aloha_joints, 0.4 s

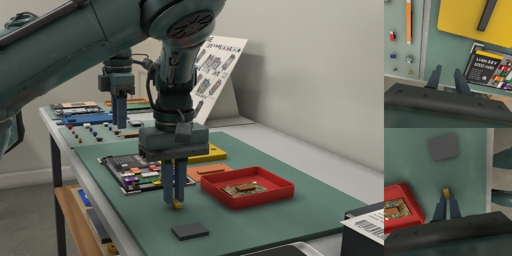R joints 124 29 -125 114 -68 65 -19, 395 -112 34, 0 -1 -100, -100 0 0, 10. L joints 111 58 -101 116 -77 91 -123, 399 241 84, 0 0 -100, 0 -100 0, 32. Torso joints 244. Base. Camera 118 -780 341, 41 88 -25, 91 -42 2
[1.944, 1.014, -1.770, 2.026, -1.341, 1.592, -2.146, 0.29, 2.161, 0.502, -2.181, 1.990, -1.183, 1.129, -0.337, 0.09, 0.244, 0.000, 0.000, 0.000]

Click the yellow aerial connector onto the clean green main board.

[1.942, 1.015, -1.771, 2.026, -1.343, 1.590, -2.146, 0.29, 2.156, 0.332, -2.099, 1.876, -1.094, 1.157, -0.286, 0.00, 0.244, 0.000, 0.000, 0.000]
